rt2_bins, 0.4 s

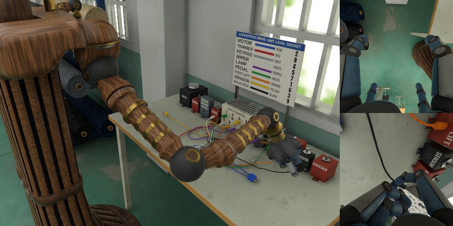R 645 -743 876, 33 -38 -86, 56 -66 50, 0, tips 0 33 124, 9 -1 163, -1 -29 69, -9 0 163. L 399 649 1162, 0 0 -100, 67 -74 0, 195, tips 0 110 179, 110 0 179, 0 -110 179, -110 0 179. Base. Camera -351 -1149 1640, 57 69 -45, 77 -64 -2

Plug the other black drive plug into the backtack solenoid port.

0 129 78 120 131 130 128 255 128 128 128 128 128 128 128 128 128 128 128 128 128 128 128 128 128 128 0 128 128 128 128 128 128 128 128 128 128 128 128 128 128 128
